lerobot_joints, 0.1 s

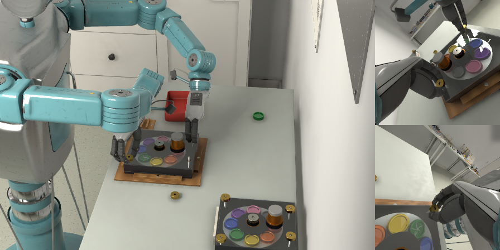R joints 99 7 -106 97 111 -103 -141, 349 -72 60, 0 0 -100, -62 -78 0, 19, tips 15 30 124, 24 63 125, 6 63 125. L joints 94 29 -99 83 113 -49 -47, 521 52 59, 0 0 -100, -1 100 0, 20, tips 15 -29 125, 24 -64 125, 6 -64 125. Torso joints 268. Base. Camera 690 -1465 1150, -10 82 -57, 99 12 -1
{"right_j1.pos": 98.5, "right_j2.pos": 6.6, "right_j3.pos": -106.4, "right_j4.pos": 97.3, "right_j5.pos": 110.6, "right_j6.pos": -102.9, "right_j7.pos": -140.9, "right_grip.pos": 19, "right_thumb_x.pos": 15.1, "right_thumb_y.pos": 29.7, "right_thumb_z.pos": 124.3, "right_index_x.pos": 23.9, "right_index_y.pos": 63.4, "right_index_z.pos": 124.9, "right_middle_x.pos": 6.4, "right_middle_y.pos": 63.3, "right_middle_z.pos": 124.6, "left_j1.pos": 93.6, "left_j2.pos": 28.7, "left_j3.pos": -98.9, "left_j4.pos": 82.6, "left_j5.pos": 113.2, "left_j6.pos": -49.3, "left_j7.pos": -47.0, "left_grip.pos": 21, "left_thumb_x.pos": 15.3, "left_thumb_y.pos": -28.8, "left_thumb_z.pos": 124.5, "left_index_x.pos": 23.9, "left_index_y.pos": -63.7, "left_index_z.pos": 125.2, "left_middle_x.pos": 6.4, "left_middle_y.pos": -63.8, "left_middle_z.pos": 125.1, "t1.pos": 267.6, "forward.pos": 0.0, "left.pos": 0.0, "turn_left.pos": 0.0}

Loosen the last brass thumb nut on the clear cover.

{"right_j1.pos": 97.5, "right_j2.pos": 10.5, "right_j3.pos": -105.1, "right_j4.pos": 95.0, "right_j5.pos": 115.9, "right_j6.pos": -98.5, "right_j7.pos": -129.5, "right_grip.pos": 23, "right_thumb_x.pos": 15.1, "right_thumb_y.pos": 27.7, "right_thumb_z.pos": 124.3, "right_index_x.pos": 23.7, "right_index_y.pos": 65.3, "right_index_z.pos": 124.8, "right_middle_x.pos": 6.4, "right_middle_y.pos": 65.3, "right_middle_z.pos": 124.6, "left_j1.pos": 100.0, "left_j2.pos": 30.7, "left_j3.pos": -108.5, "left_j4.pos": 92.1, "left_j5.pos": 99.8, "left_j6.pos": -36.3, "left_j7.pos": -16.0, "left_grip.pos": 4, "left_thumb_x.pos": 16.3, "left_thumb_y.pos": -37.8, "left_thumb_z.pos": 122.5, "left_index_x.pos": 22.9, "left_index_y.pos": -61.7, "left_index_z.pos": 124.2, "left_middle_x.pos": 6.4, "left_middle_y.pos": -61.8, "left_middle_z.pos": 124.1, "t1.pos": 268.6, "forward.pos": 0.0, "left.pos": -0.1, "turn_left.pos": 0.0}
